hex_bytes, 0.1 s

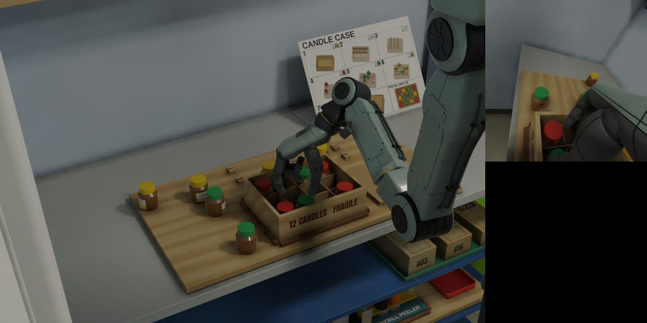R 89 903 1286, -2 98 -19, -99 1 12, 32, tips 19 21 149, 20 92 150, 8 53 88, -14 49 79. Base. Camera 1860, -2 54 84, 100 5 0

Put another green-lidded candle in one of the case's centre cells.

8B98E281A80279C81EB8680080080080080080080080080080180180D800800800
